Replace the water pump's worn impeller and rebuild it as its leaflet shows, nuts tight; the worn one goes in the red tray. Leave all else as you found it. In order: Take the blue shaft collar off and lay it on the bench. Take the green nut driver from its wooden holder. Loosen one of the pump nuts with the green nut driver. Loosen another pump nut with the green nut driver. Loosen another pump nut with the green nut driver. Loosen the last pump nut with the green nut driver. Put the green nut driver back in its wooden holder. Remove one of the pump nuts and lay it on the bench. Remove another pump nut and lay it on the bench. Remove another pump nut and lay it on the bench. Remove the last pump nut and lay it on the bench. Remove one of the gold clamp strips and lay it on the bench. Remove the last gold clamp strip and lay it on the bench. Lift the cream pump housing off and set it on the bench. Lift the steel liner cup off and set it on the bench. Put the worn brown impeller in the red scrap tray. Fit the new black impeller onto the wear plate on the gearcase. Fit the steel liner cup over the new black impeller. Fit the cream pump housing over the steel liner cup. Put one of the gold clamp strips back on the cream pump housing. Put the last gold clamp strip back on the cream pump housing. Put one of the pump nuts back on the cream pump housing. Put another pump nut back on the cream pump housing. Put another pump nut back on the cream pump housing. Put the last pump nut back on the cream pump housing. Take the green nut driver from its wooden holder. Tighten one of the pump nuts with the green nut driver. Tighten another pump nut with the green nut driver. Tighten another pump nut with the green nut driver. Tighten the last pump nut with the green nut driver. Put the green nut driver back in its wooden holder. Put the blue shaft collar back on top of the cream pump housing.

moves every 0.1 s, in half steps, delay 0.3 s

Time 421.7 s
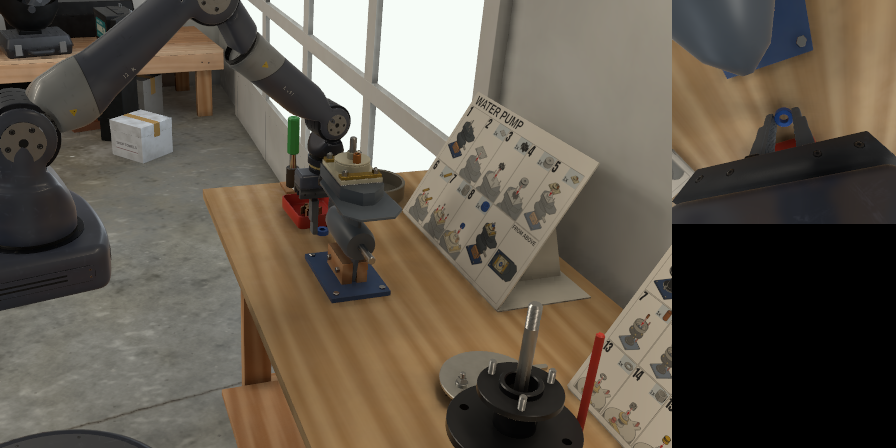C526 R499670596500600500405500469025e446551568

R507378477
R507382469
R510384460
R514390449
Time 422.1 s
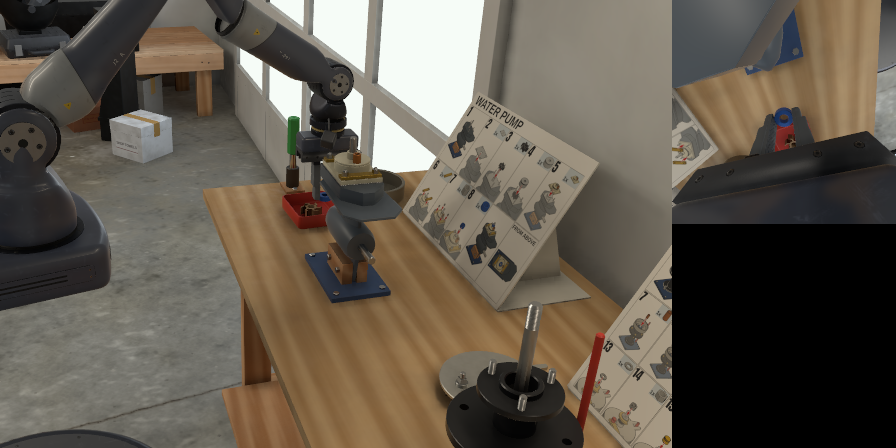C526 R499652595500600500405500469025e438540562

R519394438
R522404430
R522414422
R525434413
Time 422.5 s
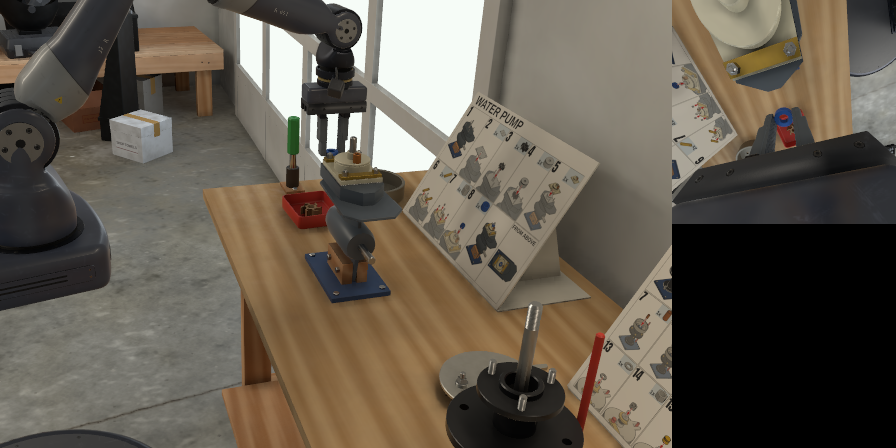C526 R502623586500600500405500469025e431530554

R525460415
R520488434500500500500
R512512458
R503516481
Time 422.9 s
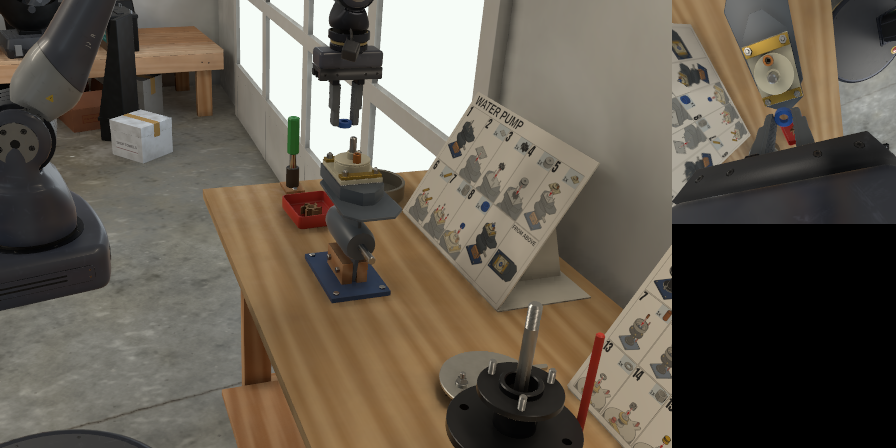C526 R507605569500600500405500469025e428526546

hold
hold
hold
R500502498
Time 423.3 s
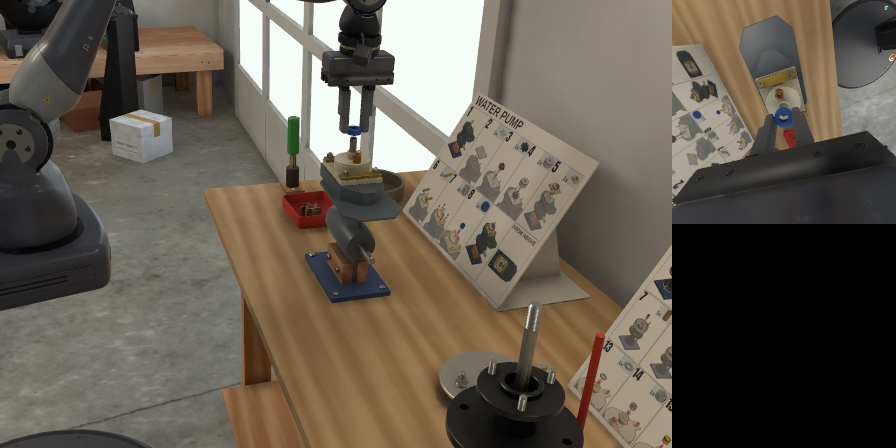C526 R510606559500600500405500469025e430527542

R500506498
R500510498
R498514500
R498516500
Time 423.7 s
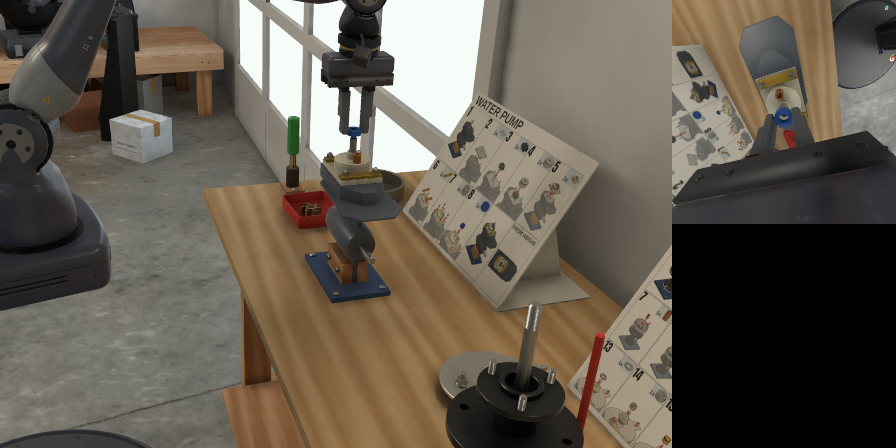C526 R510606559500600500405500469025e430526542

R498516498
R500514498
R498514498
R498514498
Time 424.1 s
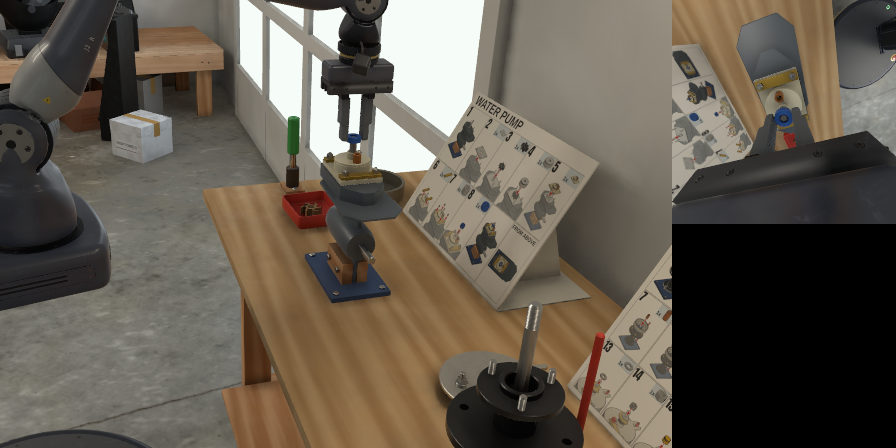C526 R510609559500600500405500469025e430527542

R498512498
R500508498
R500506498
hold
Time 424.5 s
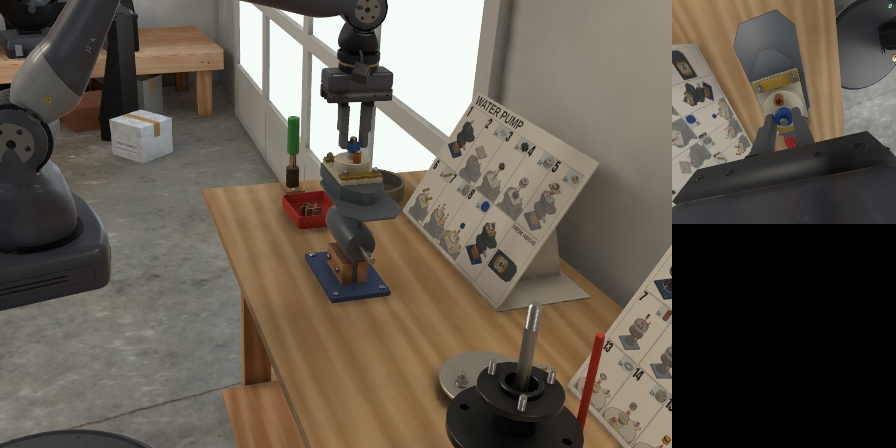C526 R510612559500600500405500469025e431528543

hold
R498500500500500500513
R498498500
hold
hold
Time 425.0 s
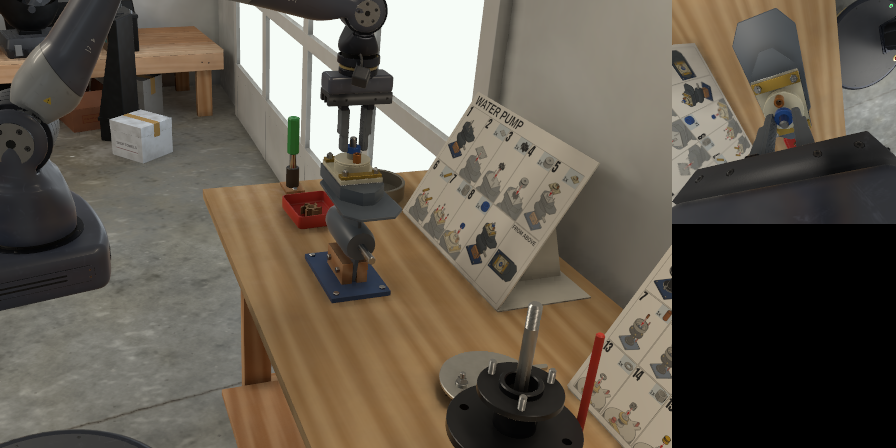C526 R510613559500600500405500469025e432528543

hold
hold
hold
R498488498
R496474499
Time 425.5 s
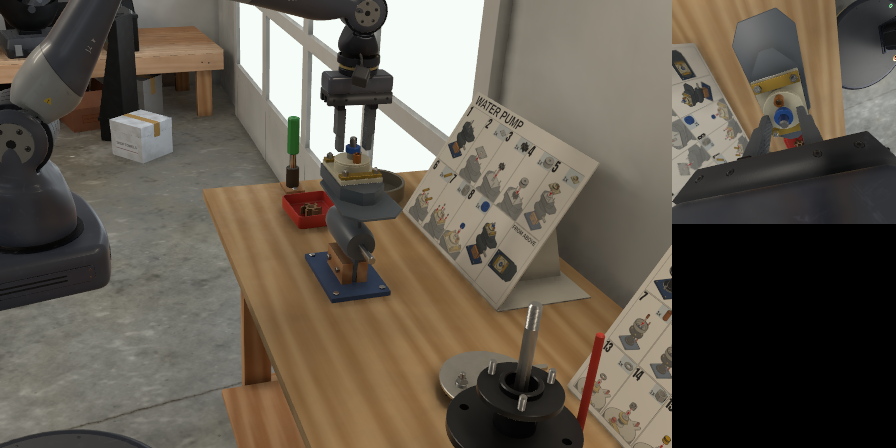C526 R510613559500600500405500469038e432528543

R487454496
R473438494
R443424486
R416420481500500500540
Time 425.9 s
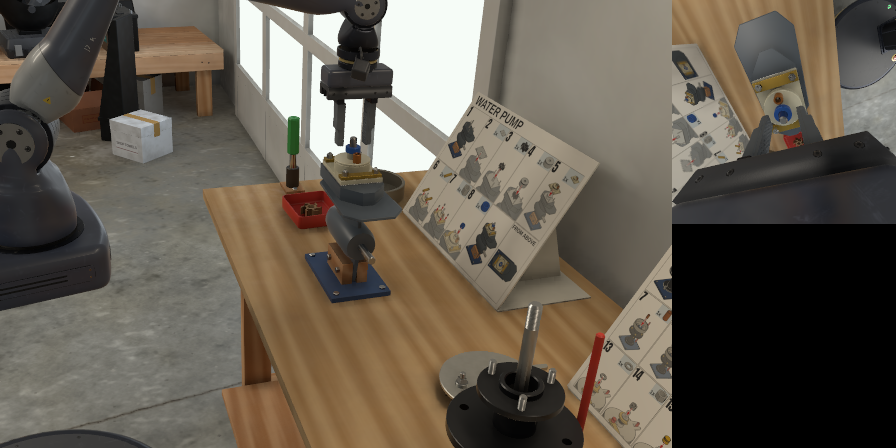C526 R510610559500600500405500469038e431527542

R404428478500500500540
R408446480500500502540
R429474485500500502540
R456500491500500502540
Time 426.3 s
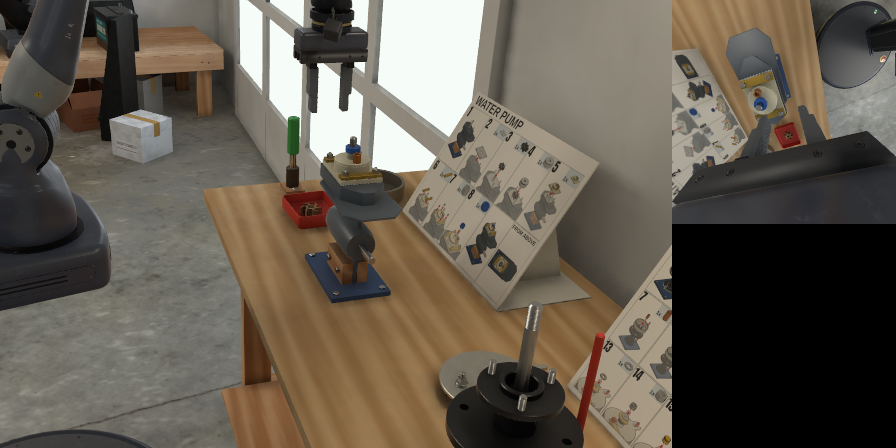C526 R497594556501600500405501469047e417519540

R479508495
hold
hold
hold
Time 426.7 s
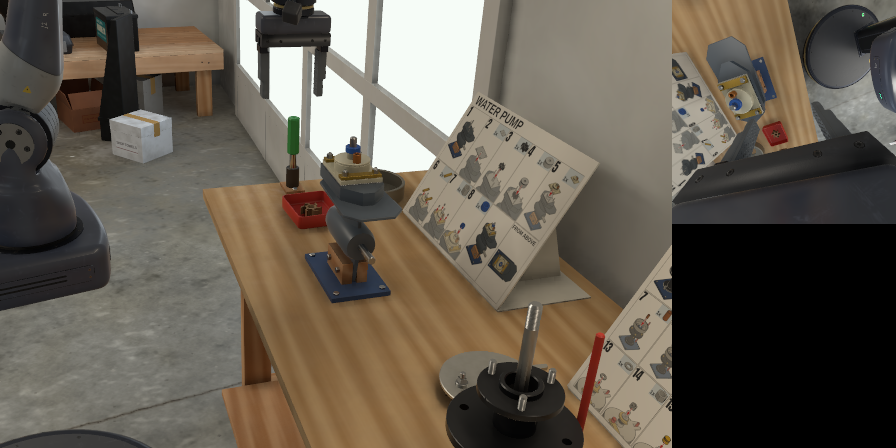C526 R484589554500600500405500469078e403514537

hold
hold
hold
hold
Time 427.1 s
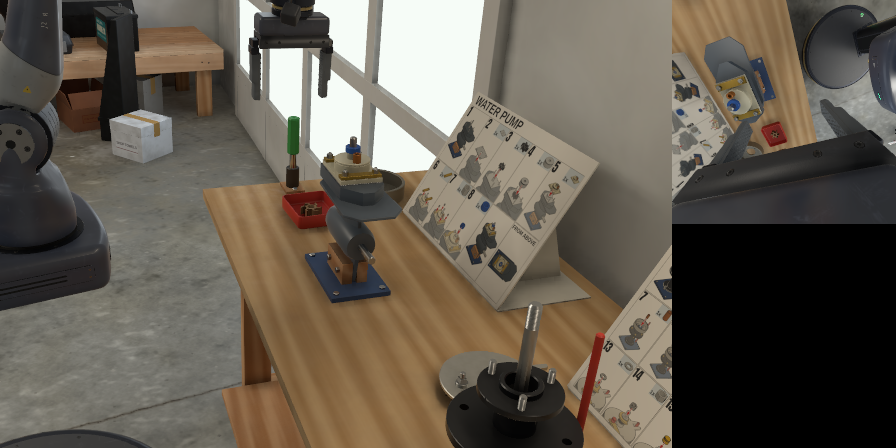C526 R483590554500600500405500469100e402513536

hold
hold
hold
hold
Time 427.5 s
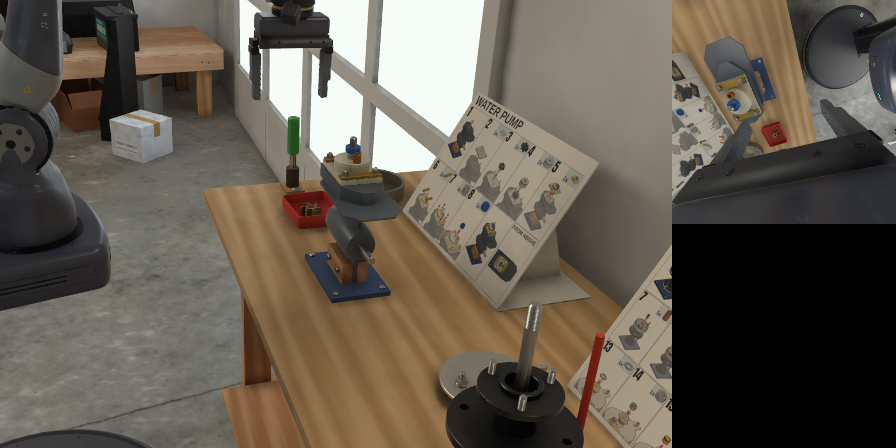C526 R483590554500600500405500469100e402514536

hold
hold
hold
hold
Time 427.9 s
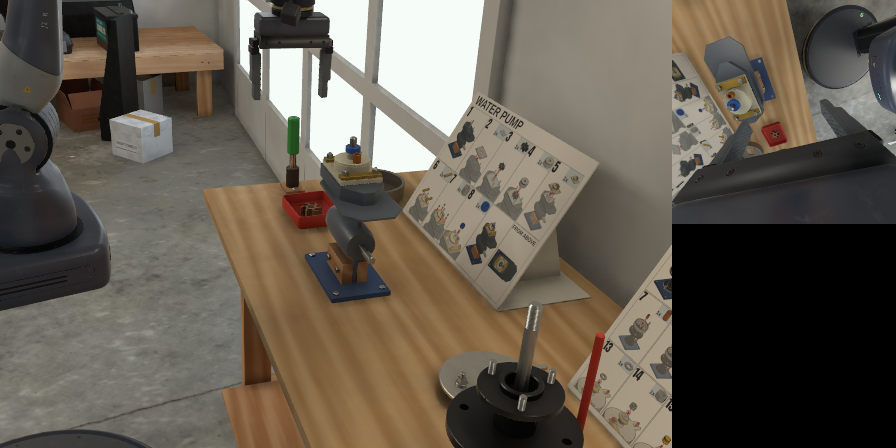C526 R483590554500600500405500469100e402514536

done
